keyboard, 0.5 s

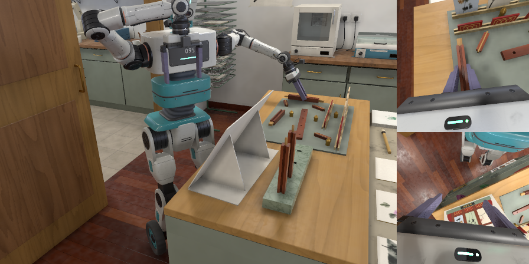R -69 334 1228, 0 100 0, 87 0 49, 128. L 593 624 1781, 46 85 -24, -46 0 -89, 23. Base. Camera 663, -1 42 91, 100 3 0

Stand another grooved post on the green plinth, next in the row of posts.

L> a7 r32 s39 i4 q13 j12 x23
